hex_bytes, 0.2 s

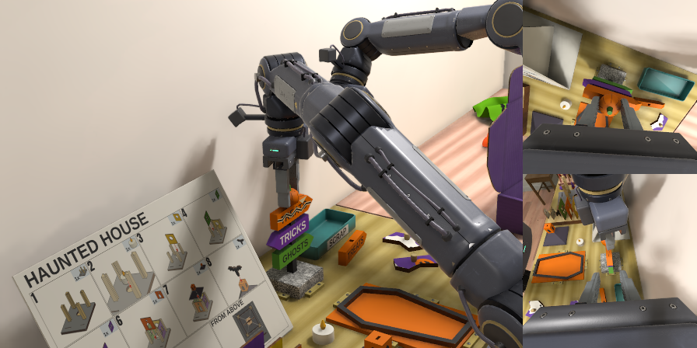R 87 567 1488, -39 74 -55, -81 0 58, 34. L 16 621 1387, 0 100 0, 36 0 93, 36. Base. Camera 803, -2 38 92, 100 5 0

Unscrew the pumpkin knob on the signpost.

800800800800800800B0C8008008007F68042CFBFF800800800
